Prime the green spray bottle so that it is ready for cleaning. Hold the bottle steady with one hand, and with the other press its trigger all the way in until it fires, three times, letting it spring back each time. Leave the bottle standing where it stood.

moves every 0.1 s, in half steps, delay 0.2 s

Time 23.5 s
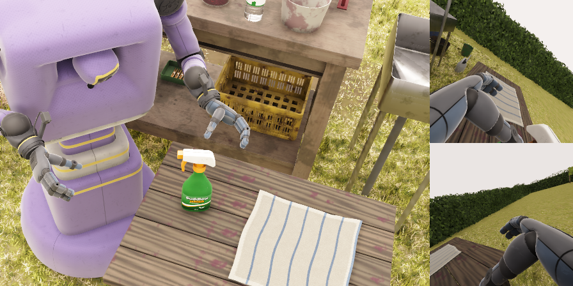C547 R436752449586549488494486401083t517489604i526592607m507592607e350769524 L530744484492527404402482504083t517511604i526408607m507408607e504765593

Re454490450
Re453486443 L499496501
Re454484439
R500498500e457480436
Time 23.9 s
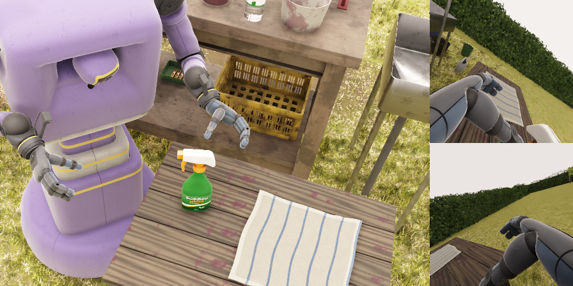C547 R436752449586549488494486401083t517489604i526592607m507592607e342767515 L530744484492527404402482504083t517511604i526408607m507408607e504765593

Re461476437
Re463474436
Re467472434
Re471468436
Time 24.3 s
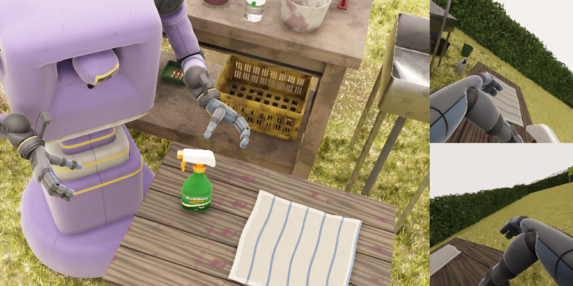C547 R436752449587549488494485401083t517489604i526592607m507592607e333762501 L530744484492527404402482504083t517511604i526408607m507408607e504765593

Re477466436
Re480464436
R499498501501500501500e484462438
R503498503e492468449
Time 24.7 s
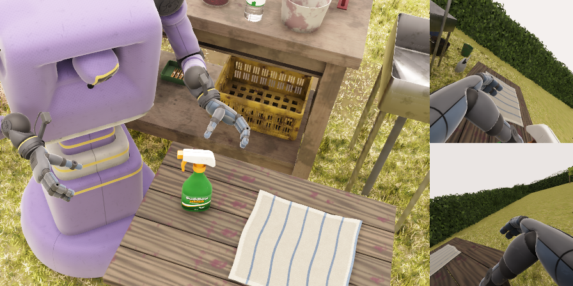C547 R436752449587548488494485401083t517489604i526592607m507592607e327755488 L530744484492527404402482504083t517511604i526408607m507408607e504765593

R517506506501498496500e512500483 L493500501
R535516510503498492500 L484502501
R561528519506496489500 L477506500500498503500
R580534522506494486500 L470506498
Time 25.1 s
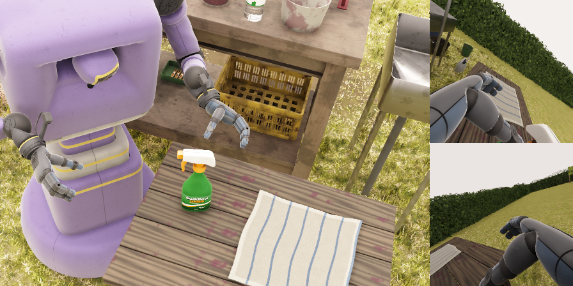C547 R439754449588547489494487401083t517489604i526592607m507592607e330754483 L529745484492527404402482504083t517511604i526408607m507408607e503766593

R589540525507494482500e579548529 L462508498499496504500
R592542525507494482500e579540532 L458510497499496504500
R593544527507494482500e583536536 L453512495499496504500
R590544527507496482500e584532541 L455514497499496504500
